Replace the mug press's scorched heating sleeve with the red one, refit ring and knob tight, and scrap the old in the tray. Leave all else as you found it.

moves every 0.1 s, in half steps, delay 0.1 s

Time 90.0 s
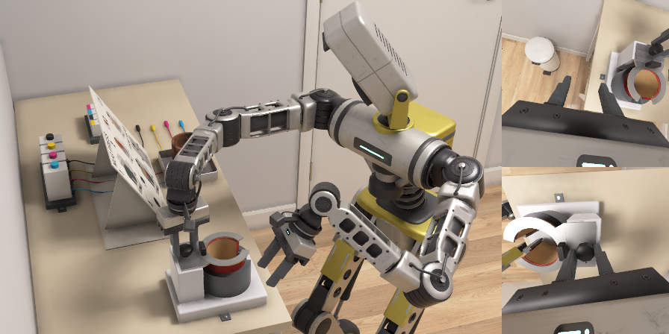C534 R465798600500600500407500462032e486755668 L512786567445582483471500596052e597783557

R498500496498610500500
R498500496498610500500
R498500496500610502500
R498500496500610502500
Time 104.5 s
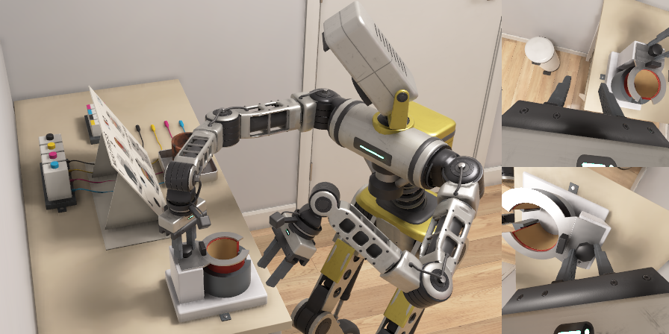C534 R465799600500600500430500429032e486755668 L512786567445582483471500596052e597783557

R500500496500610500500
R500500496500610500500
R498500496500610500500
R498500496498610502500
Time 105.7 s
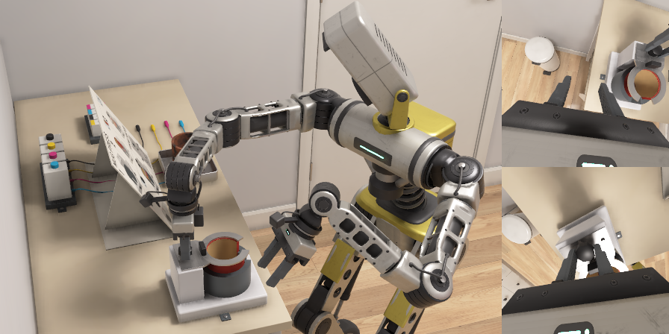C534 R466799600501600500505500600032e486756668 L512786567445582483471500596052e597783557

R496500498502610502500
R496500498502610502500
R496500500502612500500
R496500500500610500500e500506496
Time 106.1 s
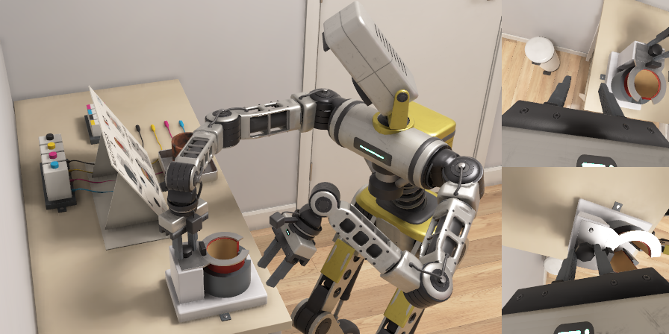C534 R466799599500600500576500566032e486756668 L512786567445582483471500596052e597783557

R496500500500602500500
R496500500500588500500
R498500500500554500500
hold
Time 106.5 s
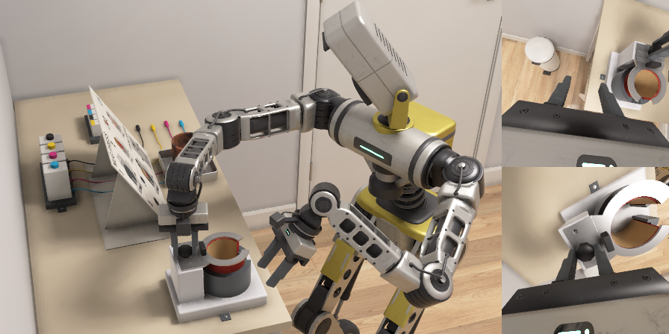C534 R466799599500600500600500503032e486757668 L512786567445582483471500596052e597783557

hold
hold
R498500500500500500512
hold
hold
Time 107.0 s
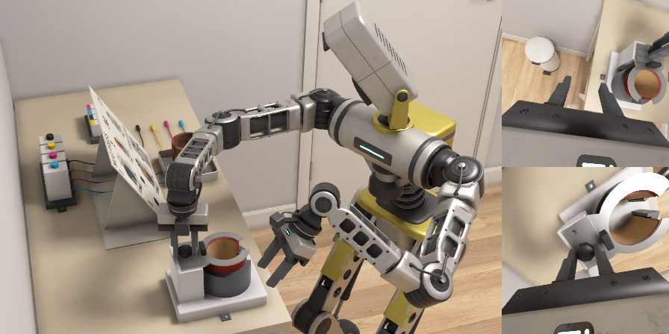C534 R465799599500600500600500499043e486757668 L512786566445582483471500596052e597783557

hold
R500500500500480500500
R500500500500446500500
R500500500500416500500
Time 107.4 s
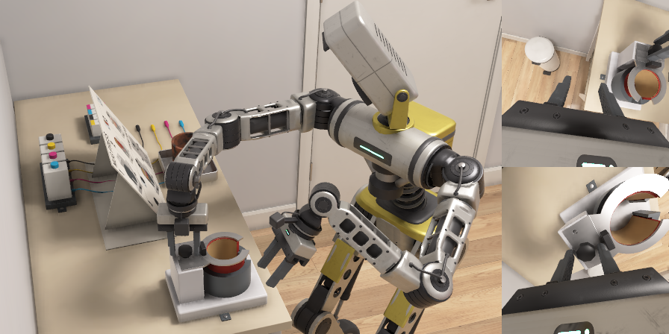C534 R465799599500600500600500505044e486757668 L512786566445582483471500596052e597783557

R500500500502400500500
R500500502500392500500
R500500500500390500500
R500500500500390500500
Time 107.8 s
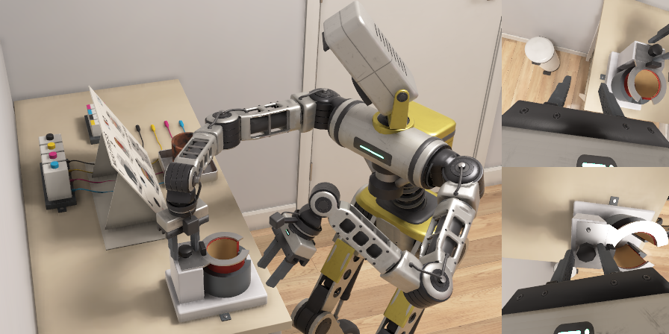C534 R465799599500600500574500567044e486757667 L512786566445582483471500596052e597783557

R500500500500390500500
R500500500500388500500
R500500500500390500500
R502500500500390500500
